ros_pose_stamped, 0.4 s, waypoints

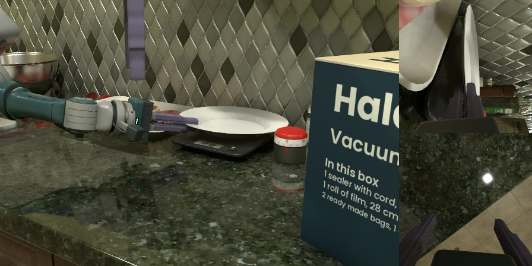R 367 -164 1130, 0 0 -100, 0 -100 0, 80. L 499 151 957, 95 25 -19, 19 5 98, 3. Camera 330 -746 1214, 20 94 -29, 98 -20 1
right_pose: {position: {x: 0.3670, y: -0.1639, z: 1.1298}, orientation: {x: -1.000, y: 0.000, z: 0.000, w: 0.000}}
right_gripper: {position: 0.0800}
left_pose: {position: {x: 0.4995, y: 0.1515, z: 0.9570}, orientation: {x: 0.470, y: 0.613, z: 0.504, w: 0.387}}
left_gripper: {position: 0.0032}

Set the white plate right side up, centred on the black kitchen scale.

right_pose: {position: {x: 0.3674, y: -0.1638, z: 1.1300}, orientation: {x: -1.000, y: 0.000, z: 0.000, w: 0.000}}
left_pose: {position: {x: 0.4996, y: 0.1522, z: 0.9564}, orientation: {x: 0.467, y: 0.608, z: 0.509, w: 0.391}}
left_gripper: {position: 0.0000}
